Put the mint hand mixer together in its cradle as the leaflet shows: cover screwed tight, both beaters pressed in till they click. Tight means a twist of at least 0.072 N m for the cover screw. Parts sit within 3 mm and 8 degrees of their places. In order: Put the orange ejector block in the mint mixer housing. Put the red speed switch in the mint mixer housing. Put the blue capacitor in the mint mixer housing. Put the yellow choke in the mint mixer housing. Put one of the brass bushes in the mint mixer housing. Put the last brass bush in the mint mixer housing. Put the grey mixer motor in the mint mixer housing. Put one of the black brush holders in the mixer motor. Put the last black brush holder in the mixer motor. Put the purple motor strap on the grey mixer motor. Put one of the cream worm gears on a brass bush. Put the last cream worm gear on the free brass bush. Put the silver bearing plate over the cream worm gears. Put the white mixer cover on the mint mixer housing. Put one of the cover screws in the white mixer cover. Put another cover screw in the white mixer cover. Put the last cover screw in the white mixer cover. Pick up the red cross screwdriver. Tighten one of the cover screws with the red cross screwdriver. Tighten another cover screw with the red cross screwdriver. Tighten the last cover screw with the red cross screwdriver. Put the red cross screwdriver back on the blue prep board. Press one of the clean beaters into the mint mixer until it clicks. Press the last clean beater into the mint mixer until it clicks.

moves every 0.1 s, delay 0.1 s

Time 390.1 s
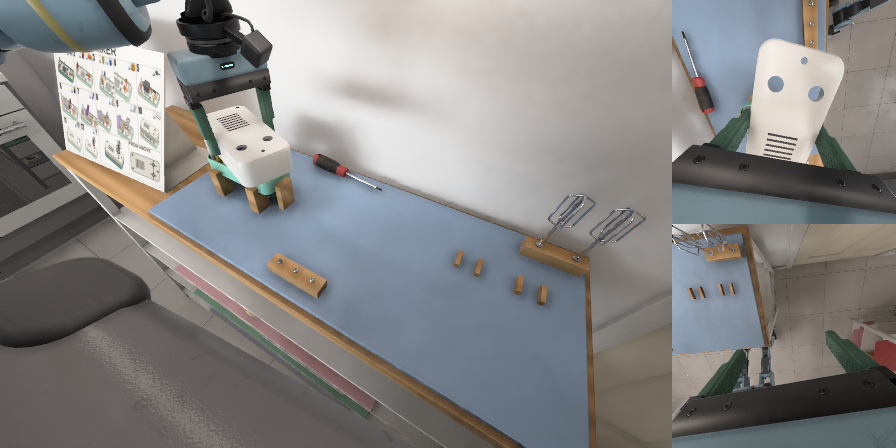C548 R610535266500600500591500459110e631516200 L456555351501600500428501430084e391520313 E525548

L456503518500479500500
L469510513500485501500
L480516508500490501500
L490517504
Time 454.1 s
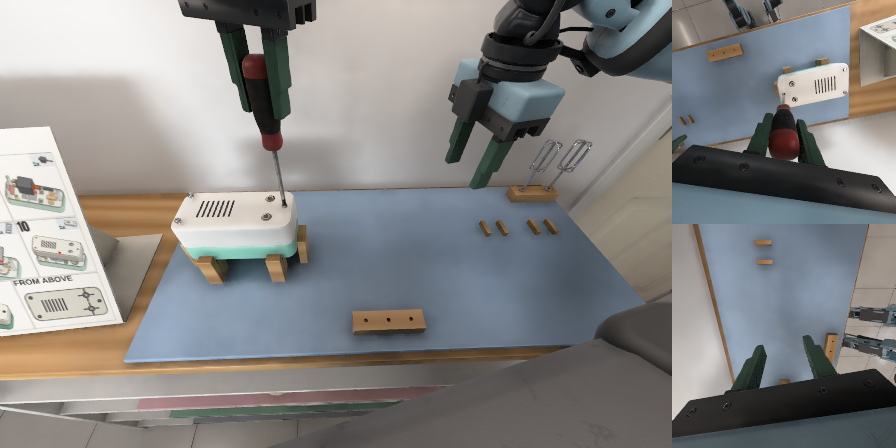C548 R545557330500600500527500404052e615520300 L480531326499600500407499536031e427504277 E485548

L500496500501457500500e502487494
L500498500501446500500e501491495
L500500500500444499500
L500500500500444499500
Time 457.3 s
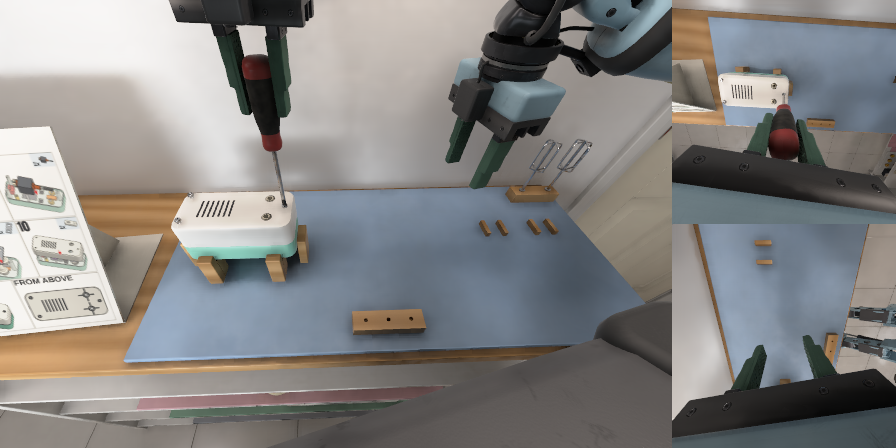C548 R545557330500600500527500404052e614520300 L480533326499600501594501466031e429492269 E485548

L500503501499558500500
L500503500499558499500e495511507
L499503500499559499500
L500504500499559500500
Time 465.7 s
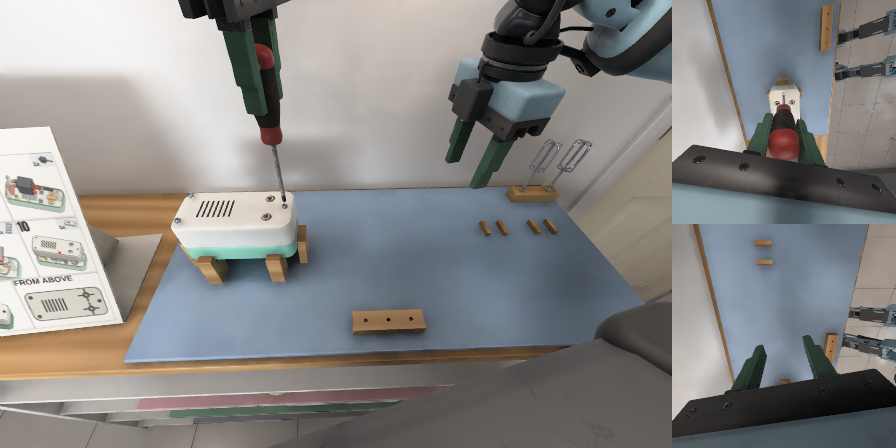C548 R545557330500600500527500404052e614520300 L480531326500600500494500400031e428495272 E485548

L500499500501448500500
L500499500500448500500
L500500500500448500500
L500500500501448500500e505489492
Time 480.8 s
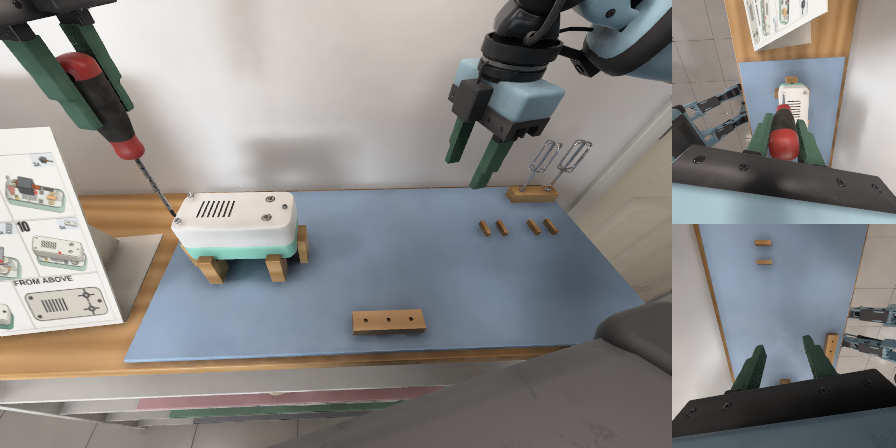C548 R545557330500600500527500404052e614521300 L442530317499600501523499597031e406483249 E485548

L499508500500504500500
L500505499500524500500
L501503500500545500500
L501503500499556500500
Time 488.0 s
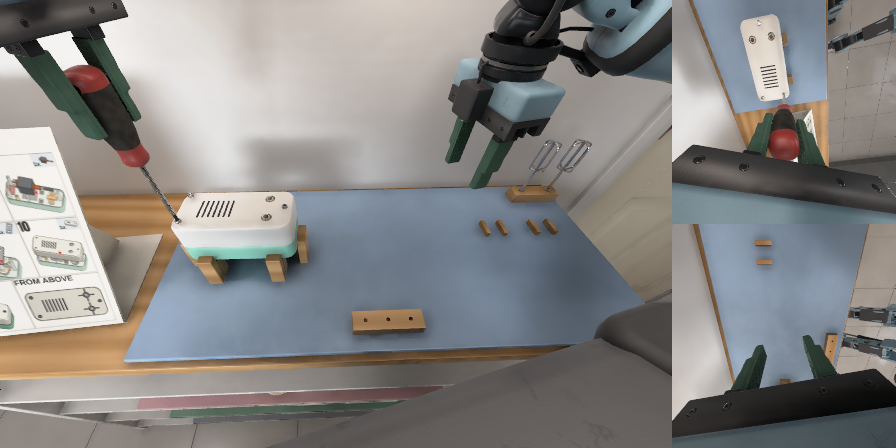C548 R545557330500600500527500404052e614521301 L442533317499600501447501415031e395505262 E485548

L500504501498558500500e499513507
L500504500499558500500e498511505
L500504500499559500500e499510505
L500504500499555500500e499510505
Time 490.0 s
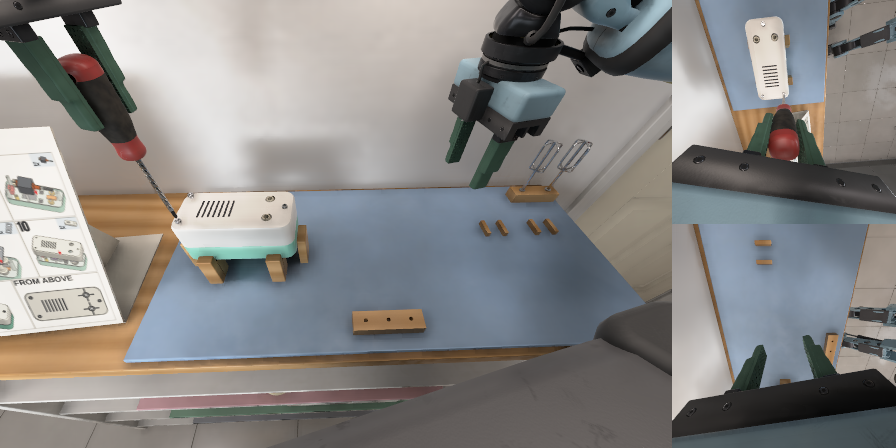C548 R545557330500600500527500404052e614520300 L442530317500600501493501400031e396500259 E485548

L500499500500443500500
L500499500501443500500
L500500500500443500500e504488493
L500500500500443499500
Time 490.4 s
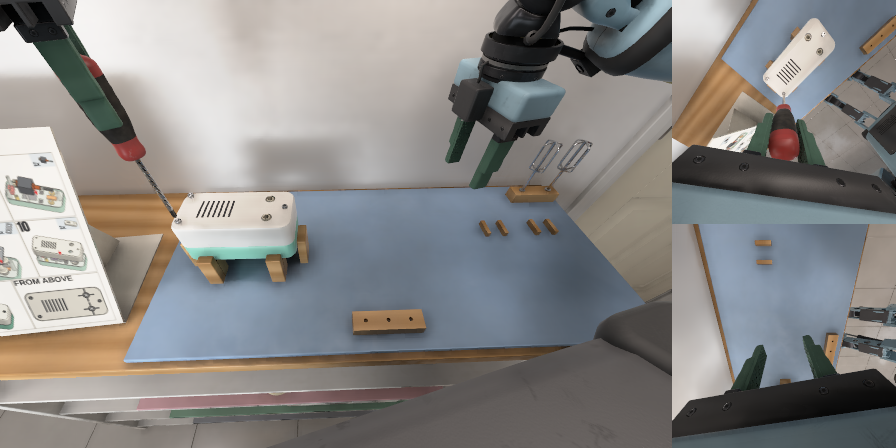C548 R545557330500600500527500404052e614520300 L442531317500600501571501429031e398494256 E485548

L500500500501443500500
L500500500500443500500e507488493
L500499500500443500500
L500499500500443500500
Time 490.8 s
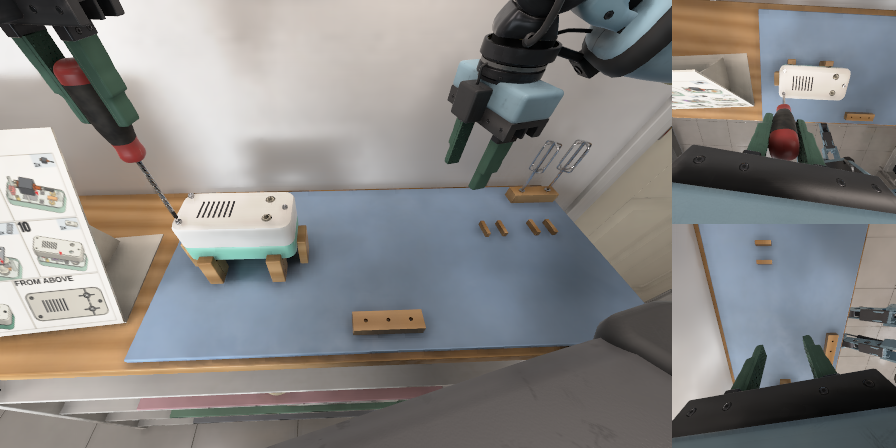C548 R545558330500600500527500404052e615521300 L442531317500600501600500507031e401489253 E485548

L500500500500443500500e509486492
L500500500500443500500
L500499500500443500500
L499501500500447500500
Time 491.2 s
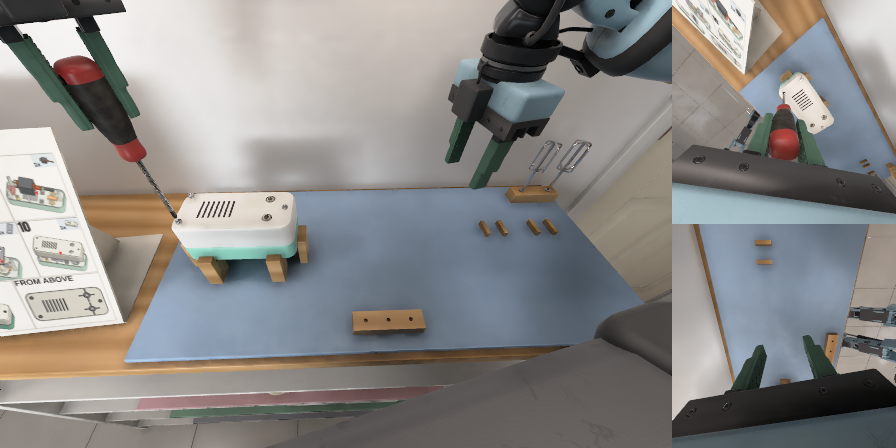C548 R545558330500600500527500404052e614521300 L442531317500600501560500580031e405484250 E485548

L499505500500467500500
L500510500500493500500e495505502
L501508500500522500500e488514507
L500504500500545500500
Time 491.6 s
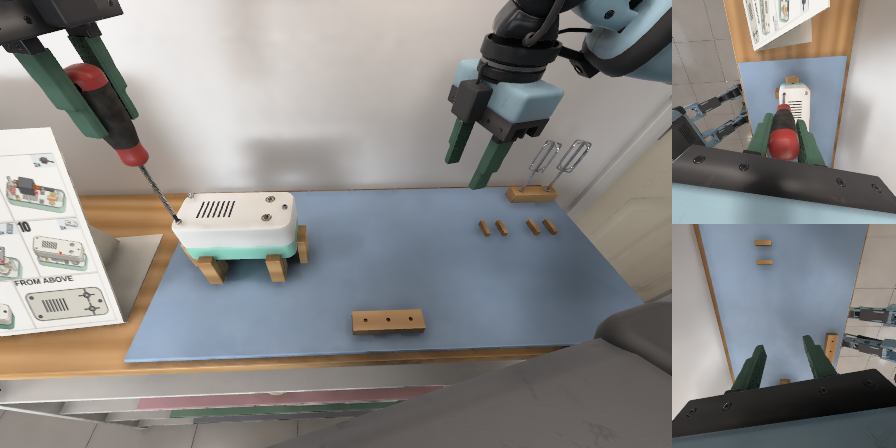C548 R545558330500600500527500404052e614521301 L442533317500600501530499595031e403485251 E485548

L500504500499556500500
L500504500499558500500
L500504500499559500500e491514507
L500504500499559499500e492513506
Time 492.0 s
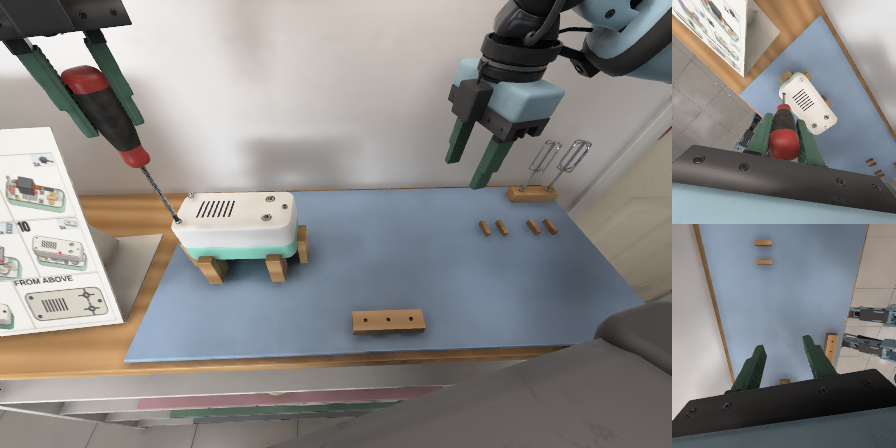C548 R545557330500600500527500404052e614521300 L442533317499600501590501544031e399491254 E485548

L500504500499559499500e492514507
L500504500499558500500e493514507
L500504500499558500500e494514507
L500504500499559499500e494514507
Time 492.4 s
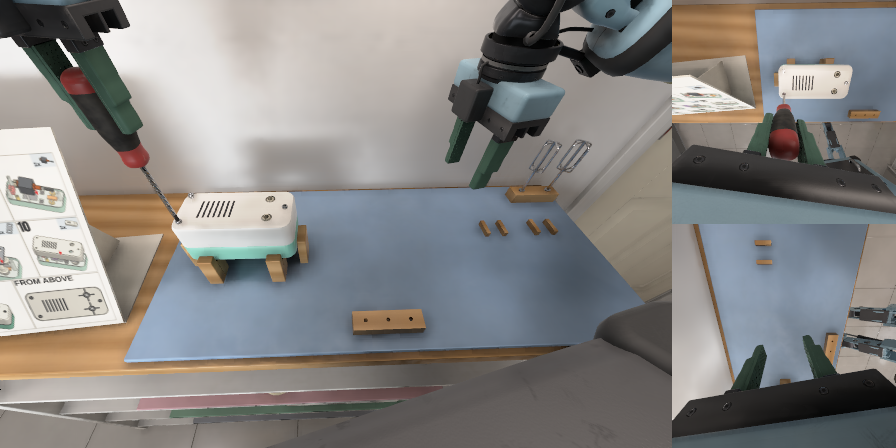C548 R545557330500600500527500404052e614521300 L442533317499600501592501461031e397496257 E485548

L500504500499559499500e494514507
L500504500499558499500e495513507
L500504500499558500500e496513507
L500504500499559500500e496513507
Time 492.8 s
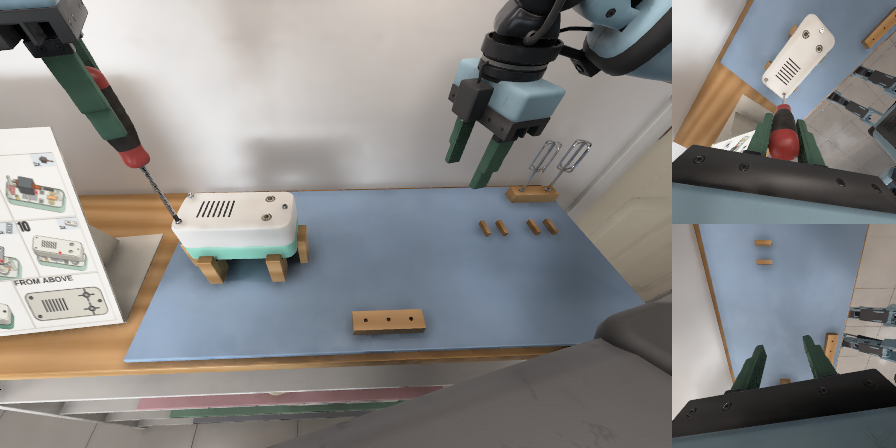C548 R545557330500600500527500404052e614521301 L442533317499600501530501405031e396501259 E485548

L500504500499559500500e497513507
L500504500499559499500e497512506
L500504501498558499500e498512506
L500504500499558500500e499511507
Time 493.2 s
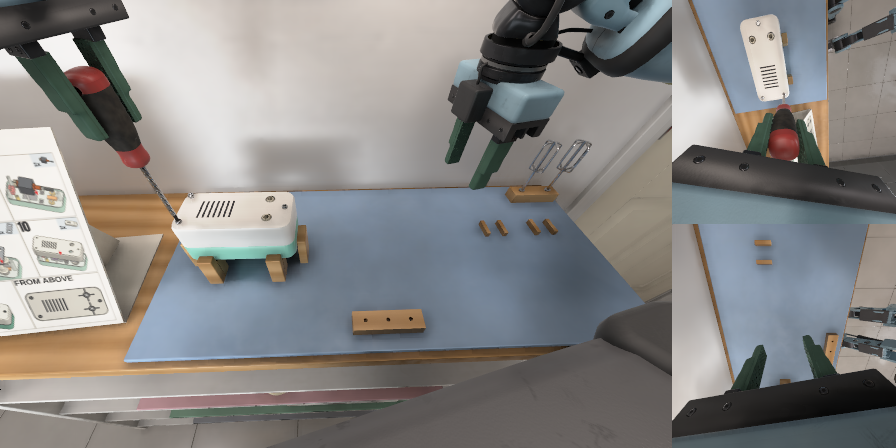C548 R545558330500600500527500404052e614520301 L441533317499600501446501416031e395505262 E485548

L501504500499558500500e499511506
L500504500499559500500e499511506
L500504501499559500500e499512506
L500504501499555500500e499511505
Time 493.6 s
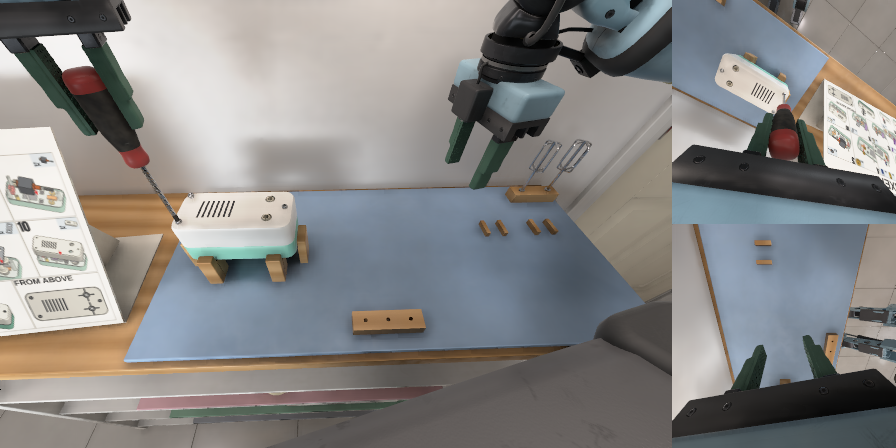C548 R545557330500600500527500404052e614521301 L441533317499600501401499486031e394509264 E485548

L500504501499534500500
L500504500499513499500
hold
hold
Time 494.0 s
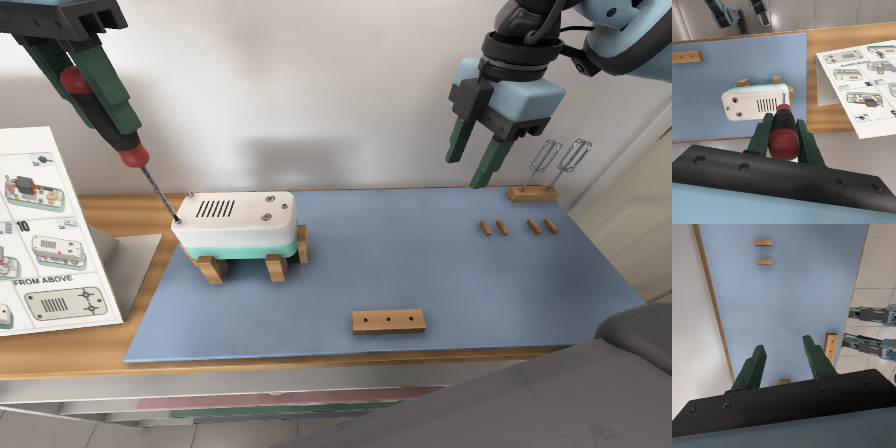C548 R545557330500600500527500404052e614520300 L441533317499600501404499526031e395510265 E485548

L500498500499499500500e501495498
L500493501499493500500e503490497
L500492500500474500500e503489496
L500496499500454500500e501491495
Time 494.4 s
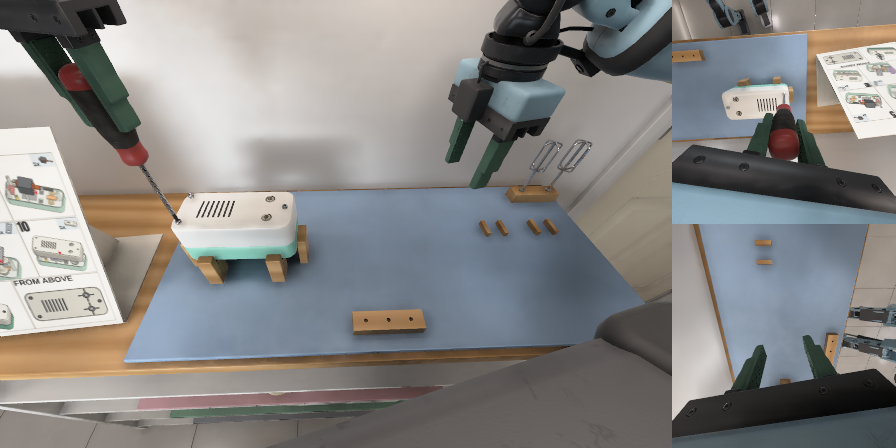C548 R545558330500600500527500404052e614521300 L441531317499600500401499517031e395507264 E485548

L500499499500445499500e500492495
L500499500501444500500
L500501500501443500500
L500500500501443500500e501490494
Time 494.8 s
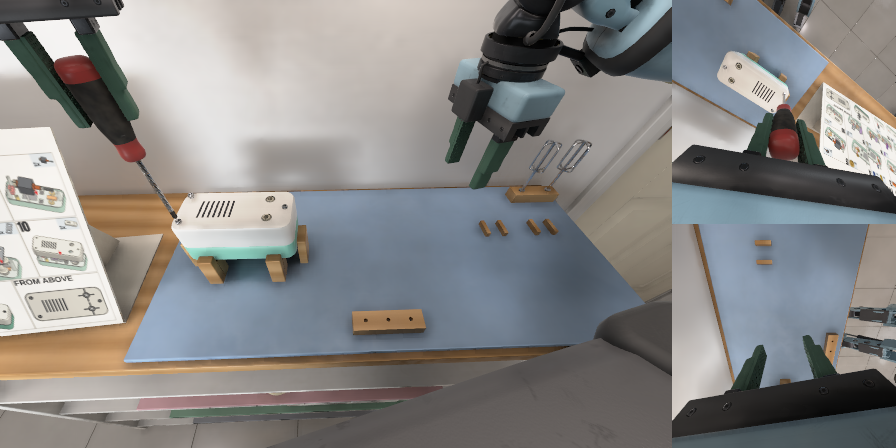C548 R545557330500600500527500404052e615520300 L442531317499600500420499440031e396504262 E485548

L500500500500443499500
L500499500500443499500
L500499500500443500500e503488493
L500500500500443500500
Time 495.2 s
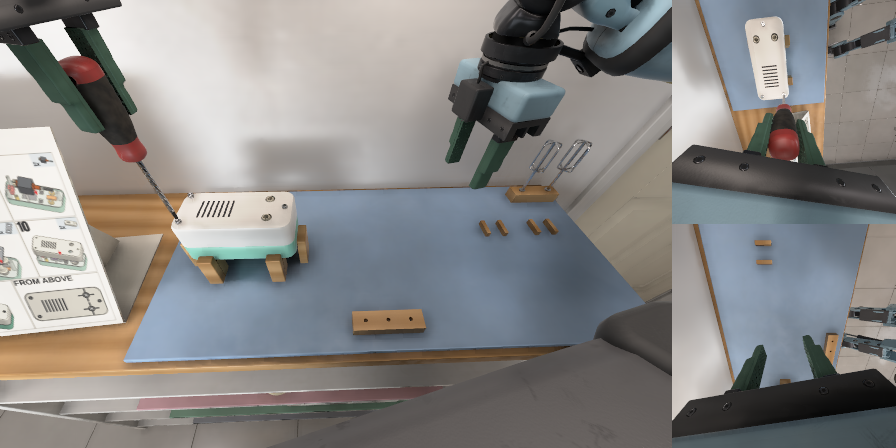C548 R545557330500600500527500404052e614520300 L442531317500600500493500400031e396499259 E485548

L500500500501443500500
L500500500501443500500e504488493
L500499500500443500500
L500499500500443500500
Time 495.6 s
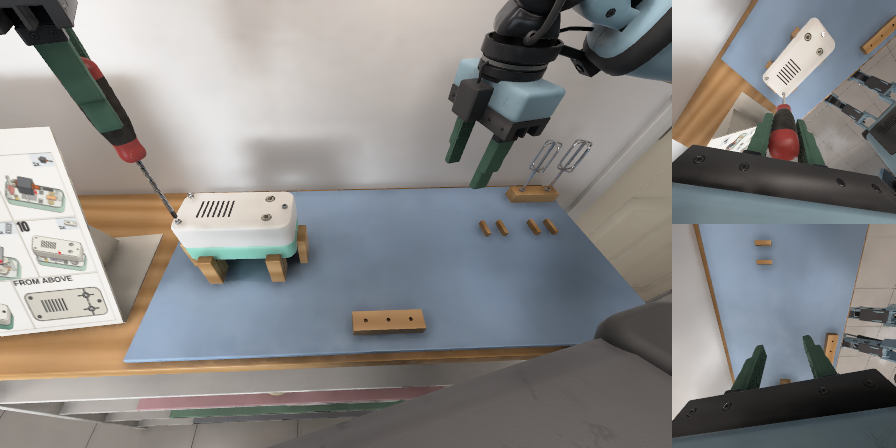C548 R545557330500600500527500404052e615520300 L442531317500600501571501429031e398494256 E485548

L500500500500443500500e505488493
L500500500500443500500
L500499500501443500500
L500500500501443500500e508486492
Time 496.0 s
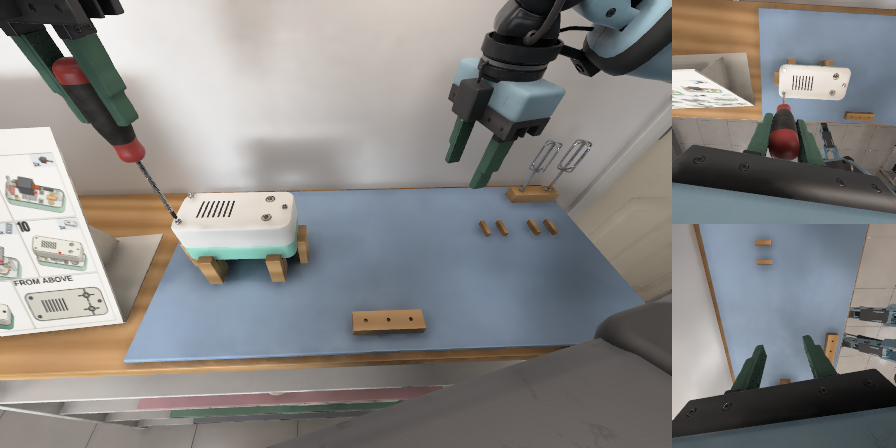C548 R545557330500600500527500404052e614520300 L442531317500600501600500507031e400490253 E485548

L500500500500443500500
L500499500500443500500
L499500500500443500500e511487492
L499501500500447500500
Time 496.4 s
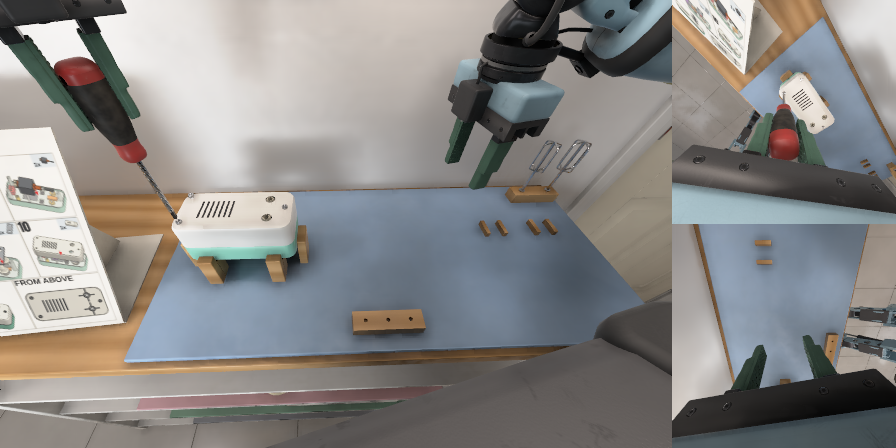C548 R545558330500600500527500404052e614521300 L442531317499600501560500580031e405484250 E485548

L500505500500467500500
L500509500500492500500e493506503
L500508500500522500500e486515508
L500504500500546500500e486517509
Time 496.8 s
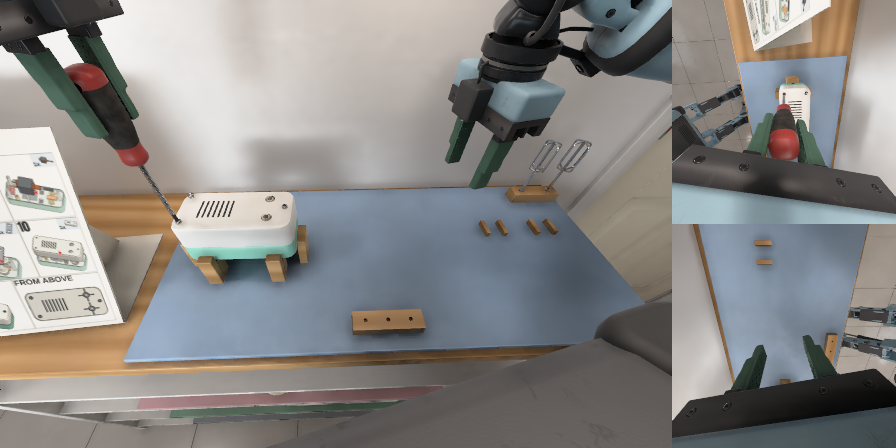C548 R545558330500600500527500404052e614521301 L442533317499600501529499596031e403485251 E485548

L500504500499556500500e489516509
L500504500499558500500e490515508
L500504500499559500500e491514508
L500504500499559499500e491514507
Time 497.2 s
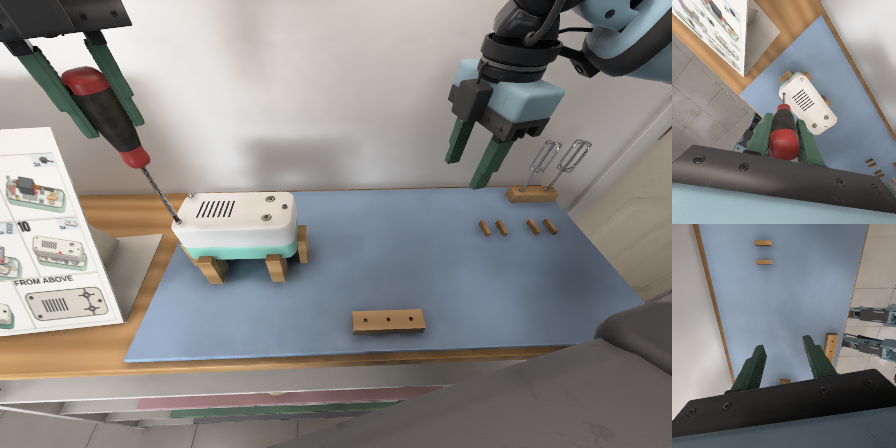C548 R545558330500600500527500404052e614520300 L442533317499600501590501545031e399491254 E485548

L500504500499559499500e492514507
L500504500499558500500e493515507
L501504500499558500500e493515507
L500504500499559499500e494514507
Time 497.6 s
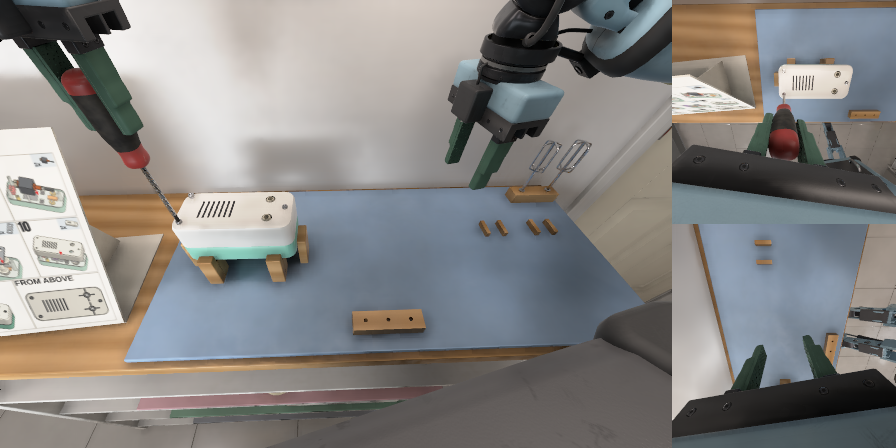C548 R545558330500600500527500404052e614520300 L442533317499600501592502461031e397496257 E485548

L500504500499559499500e494513506
L500504500499558499500e495514507
L501504500499559499500e496513507
L500504500499559499500e496513507
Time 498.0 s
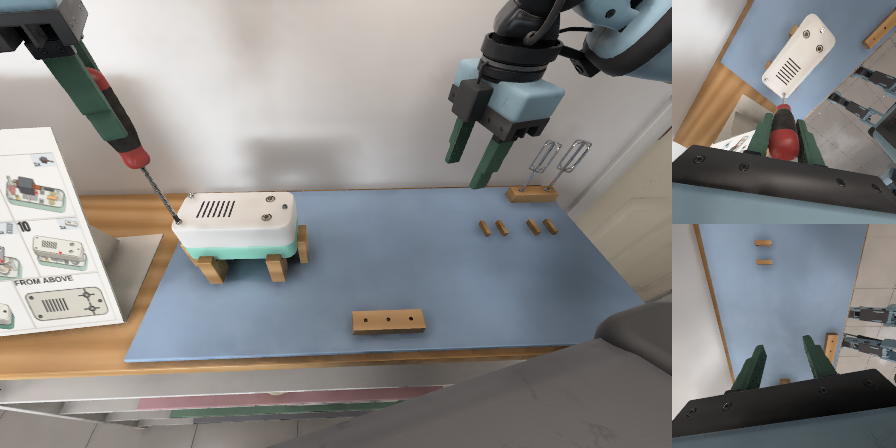C548 R545557330500600500527500404052e614521301 L442533317499600501530502405031e395501259 E485548

L501504500499559500500e497513507
L500504500498558500500e498513507
L500504500498558500500e498513507
L500504500498559499500e498511506
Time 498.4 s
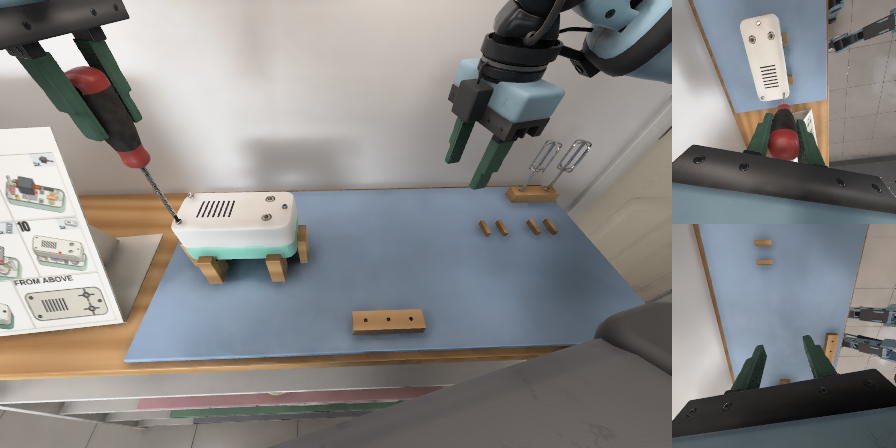C548 R545557330500600500527500404052e614520300 L441533317499600501447500415031e395505262 E485548

L500504500498559499500e499511506
L500504500499559500500e499511506
L501504500499558500500e499512506
L501504500499555500500e500510506
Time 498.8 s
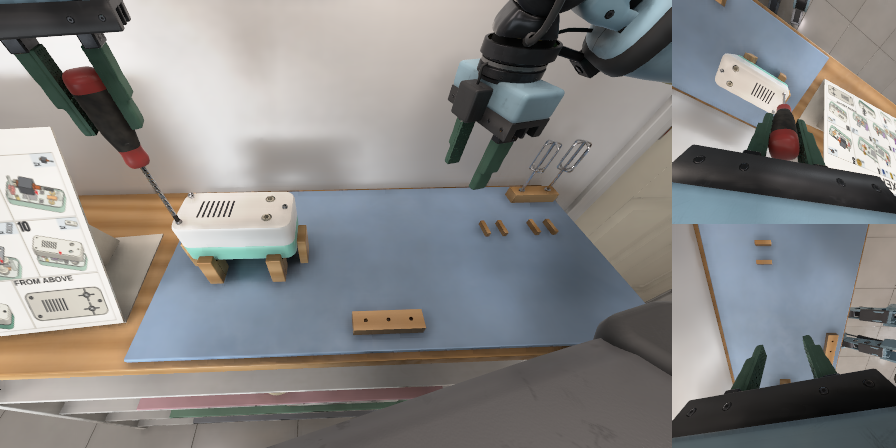C548 R545558330500600500527500404052e614520301 L441533317499600501401499485031e394509264 E485548

L500504500499535500500e500507504
L500504500499513499500e499503501
Le499503501
hold
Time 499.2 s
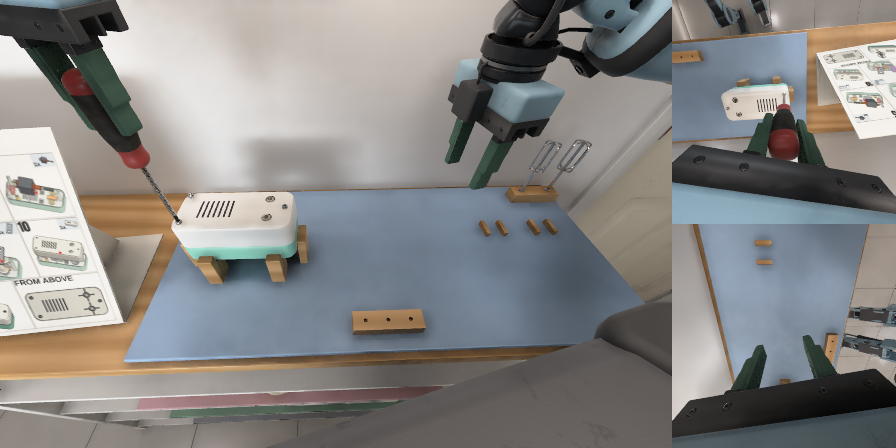C548 R545558330500600500527500404052e614521301 L441533317499600501403499526031e394511265 E485548

L501504500499501500500
L501503500
L500498500499499500500e501494497
L500493500499493499500e503490497
